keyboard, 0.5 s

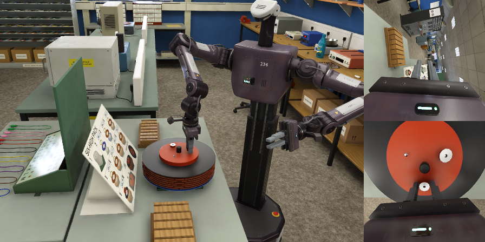R 47 708 1180, 0 100 0, -20 0 98, 32. L 327 538 942, -85 7 -52, -19 -96 19, 16. Base. Camera 1680, 1 44 90, 100 -2 0

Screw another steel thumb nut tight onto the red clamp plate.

R> q7
